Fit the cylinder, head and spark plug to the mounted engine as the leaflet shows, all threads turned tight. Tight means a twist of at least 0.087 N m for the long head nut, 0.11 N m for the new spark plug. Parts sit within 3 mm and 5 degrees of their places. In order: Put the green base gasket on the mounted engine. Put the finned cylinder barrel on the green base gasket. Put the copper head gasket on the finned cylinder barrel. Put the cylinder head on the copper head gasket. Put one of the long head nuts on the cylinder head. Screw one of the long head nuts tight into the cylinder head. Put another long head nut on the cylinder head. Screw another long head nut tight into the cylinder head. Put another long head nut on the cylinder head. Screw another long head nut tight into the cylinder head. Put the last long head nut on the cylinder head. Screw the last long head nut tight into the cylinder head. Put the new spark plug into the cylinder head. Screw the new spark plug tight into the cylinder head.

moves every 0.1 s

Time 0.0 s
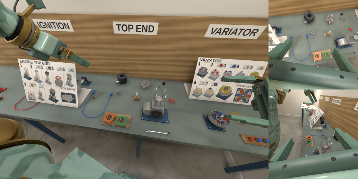C545 R567551294405512528522464591110e611589222 L445542332528577558587505452110e370521264

L500500500500500500460
R505500491500504500500 L503507502500501500500
R512500476500510500500 L507519505500502500500
R519500462500516500500 L513532508500503499500
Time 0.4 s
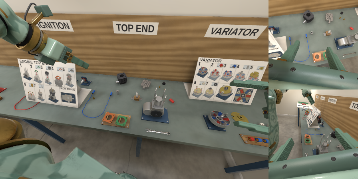C545 R570551287408512538532464588110e612591215 L447548333529577557586505450070e370522266

R524499453500520500500e493516438 L517542512499505499500
R524500454500519500500e486514441 L519549515499506499500
R520500461500516500500e484511452 L520552515500506499500
R513500474500511500500 L521552515500506500500
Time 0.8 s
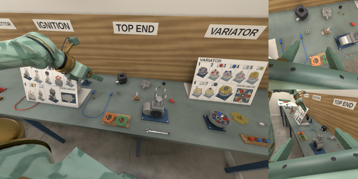C545 R580551269422512562555464576110e607597191 L455569340535577553582503442070e372528276

R505500489 L522551515499505500500
L523551517499505499500
L523552518500506499500
R500500499 L523551517500506499500
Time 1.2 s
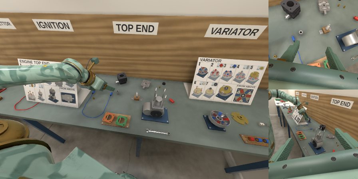C545 R581551268423512563556464575110e605597187 L465592348540577549576502435070e377539289

L523549517499505499500
L525548519499505500500
L526547520500506500500
L524541518500505499500
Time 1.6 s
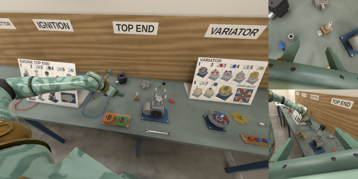C545 R581551268423512563556464575110e605597187 L475611355544578545571501430070e387554300

L520531516500504499500
L514518511
hold
L500501501500500500500
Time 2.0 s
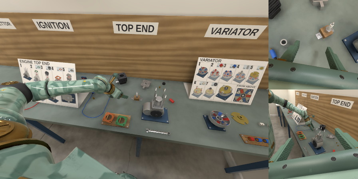C545 R581551268423512563556464575110e605597187 L481620360546578543568500427070e393561304

hold
hold
L500499500
B500498502
B499492508
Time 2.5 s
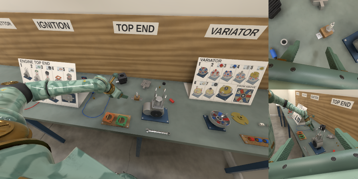C545 R581551268423512563556464575110e605597187 L481620360546578543568500427070e393561305

B498485516
B497477525
B496470532
B495464538
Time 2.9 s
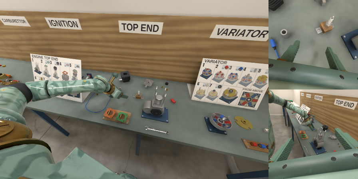C545 R581551268423512563556464575110e603597187 L481620360546578543568500427070e393561307

B495459544
B494454549
B494451552
B494449554
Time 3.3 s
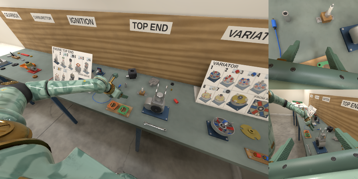C545 R581551268423512563556464575110e603597187 L481620360546578543568500427070e393561308

B495448555
B495447556
B494449554
B494452551
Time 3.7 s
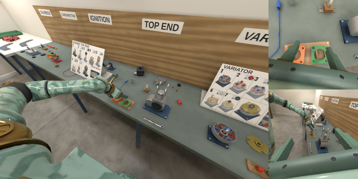C545 R581551268423511563556464575110e602597187 L480620360546578543568500427070e392561308

R499499500 B495455547
B495460543
B495466537
B496472530
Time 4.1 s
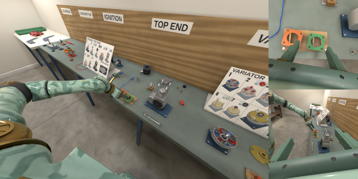C545 R581551268423511563556464575110e604597187 L480620360546578543568500427070e392561307

B497478523
B498486515
B499494507
hold
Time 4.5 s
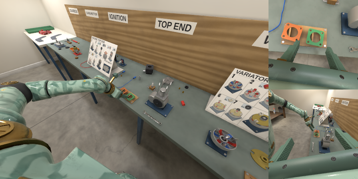C545 R581551268423511563556464575110e605597188 L480620360546578543568500427070e392561305

hold
hold
hold
L511509503
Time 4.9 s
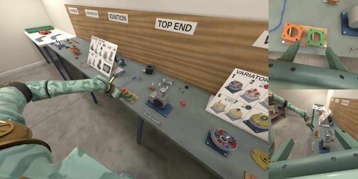C545 R581551268423511563556464575110e605597188 L481620360546578543568500427070e393561305

L521518508
L523523511500501500500
L519523512
L513520511
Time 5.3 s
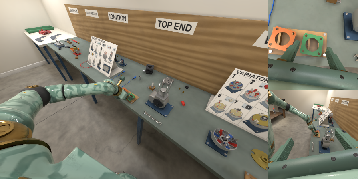C545 R581551268423512563556464575110e605597187 L490630365547578542568500426070e402570308

L509515508
L505508504
hold
hold
hold
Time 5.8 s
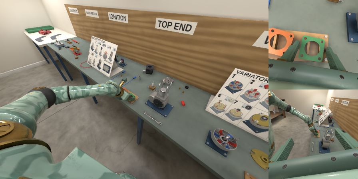C545 R581551268423512563556464575110e605597187 L492633367547578543568500426070e406573310

hold
L500500500500500500493
hold
L500500500500500500493
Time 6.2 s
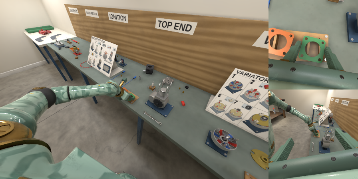C545 R581551268423512563556464575110e605597187 L492634367547578543568500426063e406573310

hold
hold
hold
L501486499500499500493
L504472497500499500504
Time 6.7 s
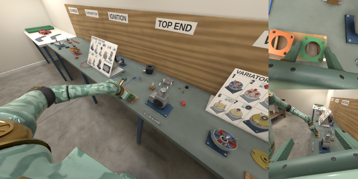C545 R581551268423512563556464575110e605597187 L493629367546578543568500427062e406572310

L510460494500498500500
L517452492500497500500
L521448491500496500500
L523449489500496500500
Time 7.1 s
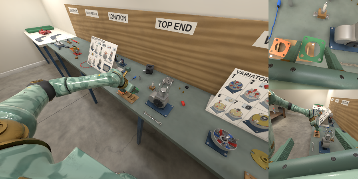C545 R581551268423511563556464575110e605597187 L500609363544577545572500430062e407567314

L525450488500497500500
L526451487500497500500
L529453486500497500500
L531456485500496501500
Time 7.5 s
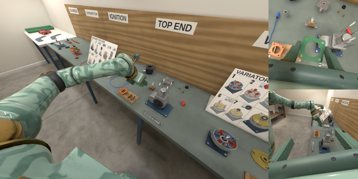C545 R581551268423512563556464575110e605597187 L511590358542577547575500434062e418561321

L535461483500496501500
L537469482501497500500
L533485484500497500500
L526499487
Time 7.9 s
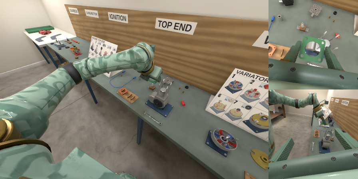C545 R581551268423511563556464575110e605597188 L527578350539578549579500438062e435555327

L514503493
L504501497501500499500
hold
hold
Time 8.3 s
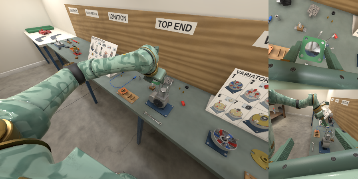C545 R581551268423512563556464575110e605597187 L530578349539577550579500438062e439555328

L512500501
L524501502
L528502503
L526503502500500500500
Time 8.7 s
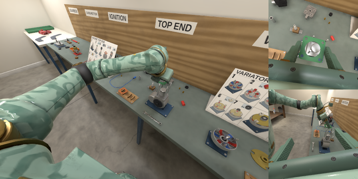C545 R581551268423512563556464575110e605597187 L539580350539578550579500438062e447555328

L521506501
L515509501
L508509501
L502507500
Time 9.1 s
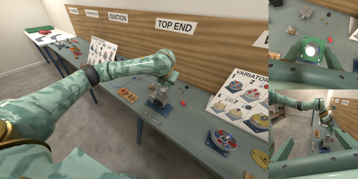C545 R581551268423512563556464575110e605597187 L545583351539578550579500438062e454557327

L499508499
L499511499
L500515500
L500517500
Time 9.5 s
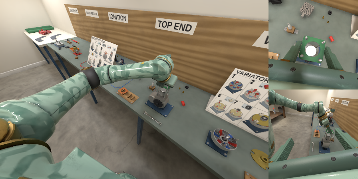C545 R581551268423512563556464575110e605597187 L545588351539577550579500438062e454560326

L499519499
L500521500
L501520500
L500518500
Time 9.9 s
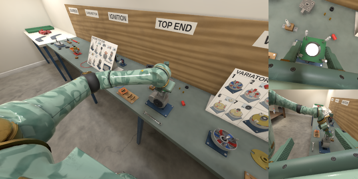C545 R581551268423512563556464575110e605597188 L545597351539577550579500438062e453564325

L500520500
L500519500
L500522499
L500524499
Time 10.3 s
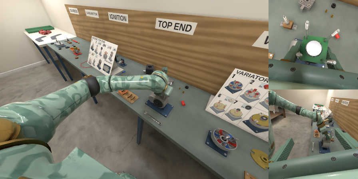C545 R581551268423512563556464575110e605597188 L545605351539577551578501438061e452568324

L500519499
L500516499
hold
L501506499499499499504
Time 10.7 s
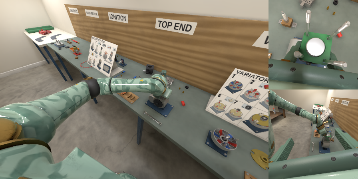C545 R581551268423512563556464575110e605597188 L545609351539577550578501438060e452570323

hold
hold
L501504499499500500504
hold
hold
L500500500500500500500
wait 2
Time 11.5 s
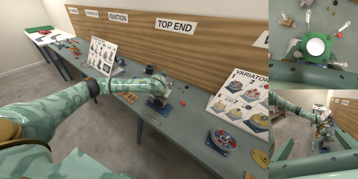C545 R581551268423511563556464575110e605597188 L545609351539577551578501438060e452570323

hold
L500500500500500500516
hold
hold
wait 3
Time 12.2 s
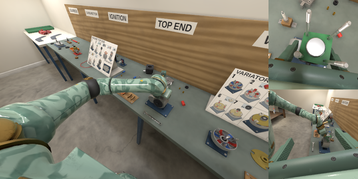C545 R581551268423512563556464575110e605597187 L545609351539577551578501438076e452570323

L500487499499500500500
L500474498
L500466499499499500500
L498467500500495500500
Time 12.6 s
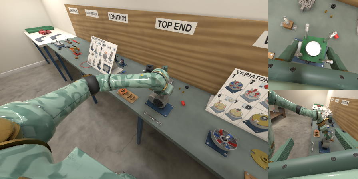C545 R581551268423511563556464575110e605597187 L545599351539577550579500439076e452566324

L491480500500482500500
L485494499500471500500
L489500499500478500500
hold
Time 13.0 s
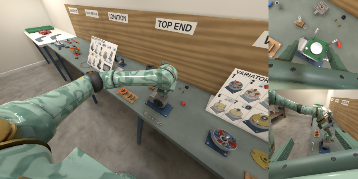C545 R581551268423511563556464575110e605597187 L541594351524577558593500462076e457563325

hold
hold
hold
L500502500
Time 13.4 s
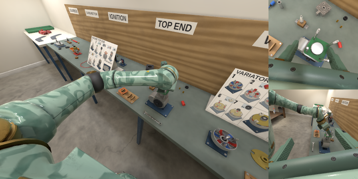C545 R581551268423511563556464575110e605597187 L540595351522578559594500465076e458563325

L499505500
L499506500
L500505500
L500505499
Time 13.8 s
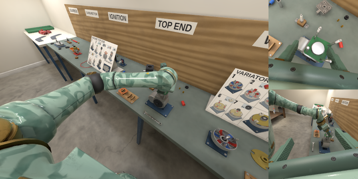C545 R581551268423512563556464575110e605597187 L540597351522577559594500466076e458564324

L500506499
L499507499
L499507500
L499507500
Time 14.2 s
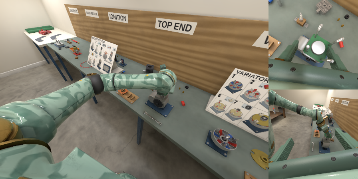C545 R581551268423512563556464575110e605597188 L541599351522577559594499466076e457566324

L499508500
L499507500
L500505500
hold
hold
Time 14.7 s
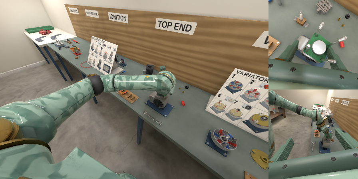C544 R581551268423512563556464575110e605597188 L541601351523577559594499466076e457566324

L499492499
L500483500498501503500
L503484500489506507500
L505493498478512511500
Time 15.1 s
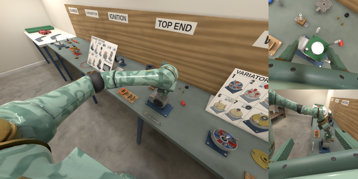C545 R581551268423511563556464575110e605597187 L541596351521580556593500464076e459562325

L506499498474515513500
L506501498474515515500
L505501498475515517500
L504501497478514516500
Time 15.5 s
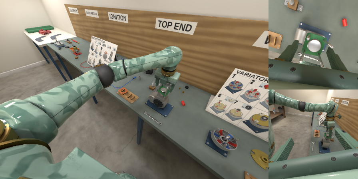C545 R581551268423512563556464575110e605597187 L544596350508599513581501442076e471554323

L501500498486509509500
L499500500495503503500
hold
L499500500
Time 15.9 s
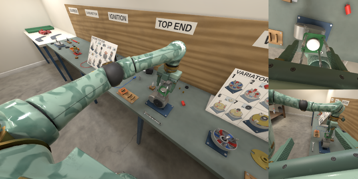C545 R581551268423512563556464575110e605597187 L544596350500600499576500435076e479551321

L500500500501499500493
hold
L499499500500500500500
L499499499500500500493
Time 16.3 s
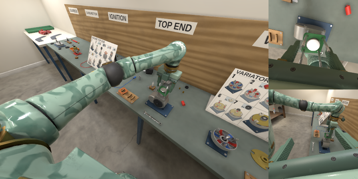C545 R581551268423512563556464575110e605597187 L544596350500600500576500435069e479551321

hold
L500500500500500500493
hold
L500500500500500500493
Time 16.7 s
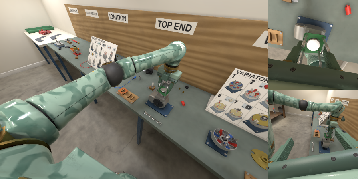C545 R581551268423512563556464575110e605597187 L544596350500600500576500435055e479551321

hold
L500499499500500500497
hold
L499502499
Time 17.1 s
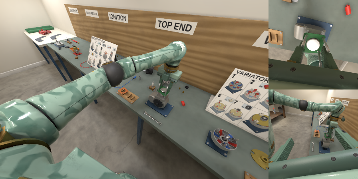C545 R581551268423512563556464575110e605597187 L544596350500600500576500435045e479551321

L499505500
L500505500
L500505500
L500505499
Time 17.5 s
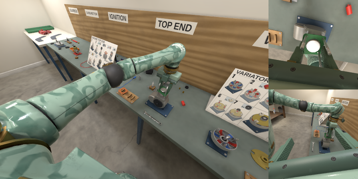C545 R581551268423512563556464575110e605597187 L544599350500600500576500435045e479552321

L499505500
L500506499
L500507499
L500507499
